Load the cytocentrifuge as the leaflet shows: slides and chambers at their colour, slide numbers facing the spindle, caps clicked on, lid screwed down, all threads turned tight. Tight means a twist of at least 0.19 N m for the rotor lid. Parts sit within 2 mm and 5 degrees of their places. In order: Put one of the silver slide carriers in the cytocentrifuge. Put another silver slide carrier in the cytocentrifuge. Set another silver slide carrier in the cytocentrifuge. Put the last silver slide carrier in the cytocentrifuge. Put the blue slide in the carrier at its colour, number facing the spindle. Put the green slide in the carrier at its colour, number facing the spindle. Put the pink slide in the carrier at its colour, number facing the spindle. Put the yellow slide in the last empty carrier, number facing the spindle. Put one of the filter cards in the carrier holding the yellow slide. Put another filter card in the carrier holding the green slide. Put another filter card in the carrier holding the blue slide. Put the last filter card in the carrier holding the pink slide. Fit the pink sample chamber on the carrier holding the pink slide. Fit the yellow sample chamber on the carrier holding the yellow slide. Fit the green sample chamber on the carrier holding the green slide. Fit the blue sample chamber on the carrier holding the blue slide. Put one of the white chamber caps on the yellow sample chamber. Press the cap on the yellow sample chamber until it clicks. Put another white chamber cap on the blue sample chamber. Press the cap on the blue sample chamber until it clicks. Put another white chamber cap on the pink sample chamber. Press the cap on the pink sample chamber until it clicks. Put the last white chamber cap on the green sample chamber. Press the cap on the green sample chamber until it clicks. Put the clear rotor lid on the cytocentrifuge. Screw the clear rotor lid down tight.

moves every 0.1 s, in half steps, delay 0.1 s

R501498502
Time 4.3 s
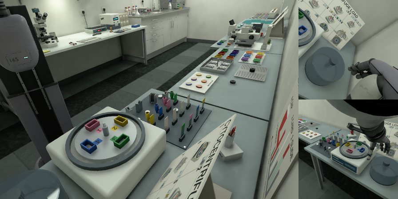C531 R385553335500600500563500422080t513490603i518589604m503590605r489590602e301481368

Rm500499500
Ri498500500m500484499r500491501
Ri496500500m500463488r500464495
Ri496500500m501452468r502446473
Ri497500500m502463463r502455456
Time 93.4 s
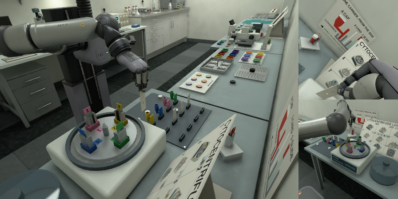C531 R491559362506600495574492433000t512533604i514542605m505537554r491535548e397525380

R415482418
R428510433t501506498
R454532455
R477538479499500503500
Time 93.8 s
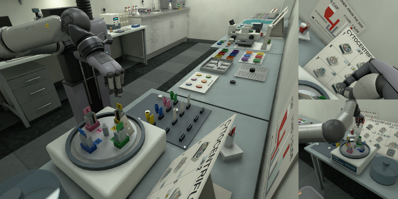C531 R477556348506600496574493433000t512534604i514541605m505537554r491535548e385528381

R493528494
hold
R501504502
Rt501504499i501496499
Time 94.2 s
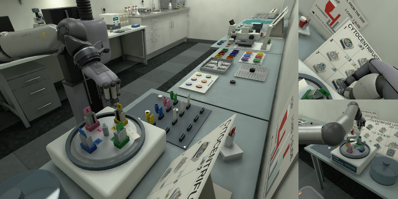C531 R475561346505600495574493433000t512533604i514541605m505537554r491535548e383530382

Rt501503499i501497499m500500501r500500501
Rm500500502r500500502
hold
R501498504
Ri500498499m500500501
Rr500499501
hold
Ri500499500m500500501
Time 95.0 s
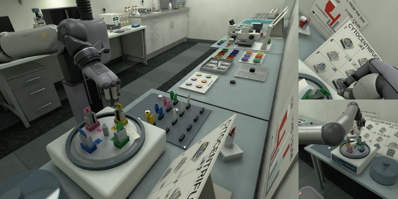C531 R475561346505600495574493433000t512532604i515540605m505537557r491535550e383530382

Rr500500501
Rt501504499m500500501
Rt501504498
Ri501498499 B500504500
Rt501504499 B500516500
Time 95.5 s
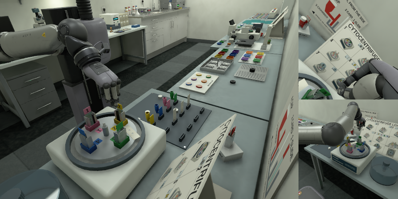C531 R475561346505600495574493433000t512532604i515541605m505537558r491535551e383530382

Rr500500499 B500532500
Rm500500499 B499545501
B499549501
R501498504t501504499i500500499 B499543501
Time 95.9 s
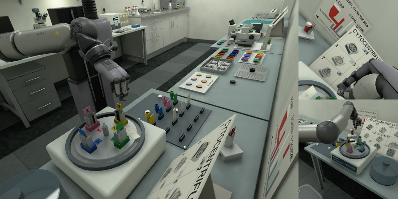C531 R482561356505600496574493433000t512532604i516540604m505537558r491535551e390530391

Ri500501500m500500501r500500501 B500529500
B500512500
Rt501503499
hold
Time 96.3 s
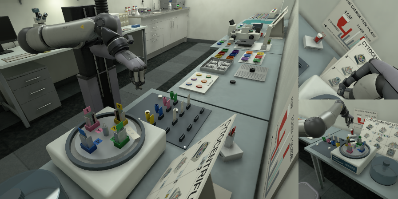C531 R490561368505600495574493433000t512532604i516540605m505537558r491535551e398530403

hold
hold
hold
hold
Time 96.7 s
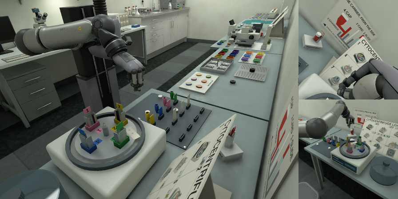C531 R489561367505600496574493433000t512531604i516540605m505537558r491535552e397530402

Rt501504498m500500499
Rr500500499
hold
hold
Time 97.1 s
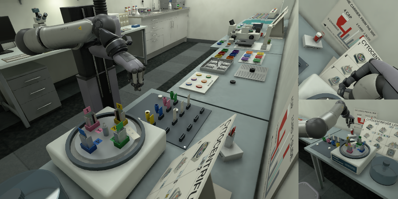C531 R490561367505600495574493433000t512532604i516540605m505537557r491535551e397530402

hold
Rt500498501i499508502
Rt500486503i499524504m500500502r500500501
Rt499467502i498542501m500500503r500500502
Rt500460498i498542498m500500505r500499504
Rt501469496i499527496r500499504
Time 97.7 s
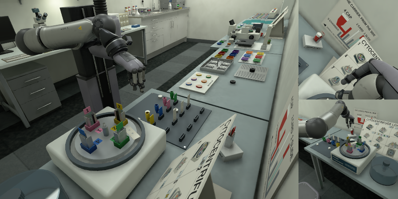C531 R490561367505600495574493433015t511520606i514559608m505537559r491535551e397530402

Rt501483496i499517496
Ri500509497
hold
hold
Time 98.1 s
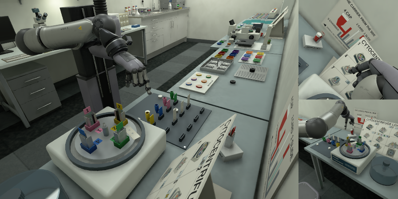C531 R490561367505600495574493433058t512490603i513585605m505537562r491534555e397530402

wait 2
Rt501501500i500502499
hold
Rt500503501i499499500
R499500503500494500500t500509500i499493498
R496502501500486500500t500515496i499489491
R491514499499472503500t500516489i500490490
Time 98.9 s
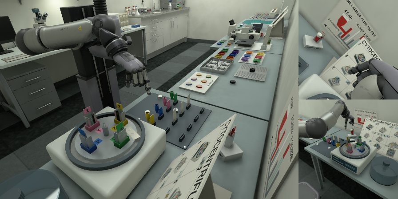C531 R490561367505600495575493434055t512492603i513583606m505537562r491534555e397530402

R486528497499454503500t500513487i501491487
R481546494499436504500t500511491i501490493
R476558492499422504500t500500499i500499499
R473564491499414504500t500503500i500498500m500500498r500501498
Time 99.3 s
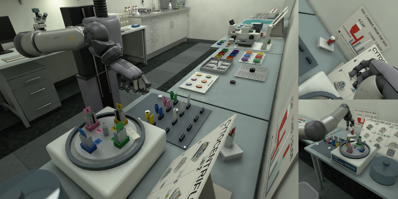C531 R487567366504600497591495459027t513511592i513567592m505537562r491534555e395532403

R472566489499408503500t500503499i500497499m500499500r501500500
R473566491499408503500t500502498i500497497
R475566490498406501500t500503498i500497498m500500498r500500498
R476562492498412501500t500501499m500501500r500500501
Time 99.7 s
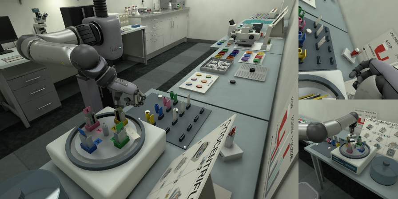C531 R482579364503600499599498512024t513513591i513565591m505536562r492534555e396535402

R478554493500420500500t500502499i500497499r499500500
R484544497500438500500t500503499i500496499m500500498r500500498
R489534500500456500500t501501500i500500501m500500501r500500501
R494524500498474501500t500501500i500499500r500500501
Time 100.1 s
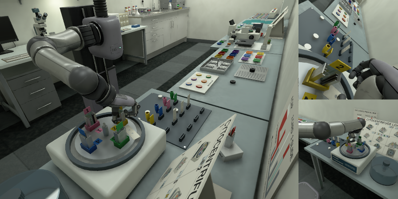C531 R478588362503600500584498553021t513516590i514562590m505537560r492534554e406536399

R496512501t500499501i499502501
Ri500501500m500500501
hold
hold
R501510502501500504500e504510501
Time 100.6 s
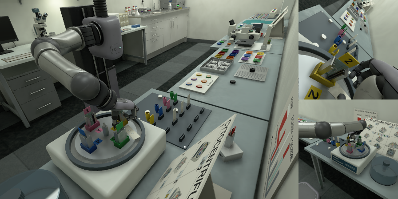C531 R477591362503600500580498560022t513515591i514563591m505537562r491534555e409537399

R501522502502500506500
R501532502
R501532502
R501526502
